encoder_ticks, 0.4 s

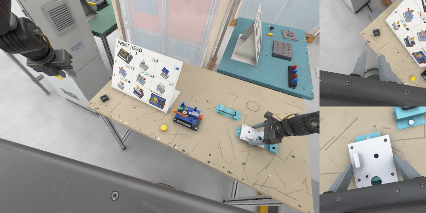R joints 78 49 -123 78 -30 19 -134, 531 -374 886, 9 41 -91, 98 -21 0, 89. L joints 139 68 -132 133 -79 -7 -8, 437 464 1195, 36 15 -92, 39 -92 0, 27. Torso joints 888. Base. Head 14 55. Camera 120 18 1573, 55 14 -82, 25 -97 0
2940,2610,652,2931,1705,2263,524,89,3633,2823,544,3557,1146,1965,1961,27,888,0,0,2048,2212,2675

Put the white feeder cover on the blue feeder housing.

2995,2618,671,3025,1655,2213,579,79,3633,2825,544,3555,1147,1965,1959,27,888,0,0,2048,2212,2675
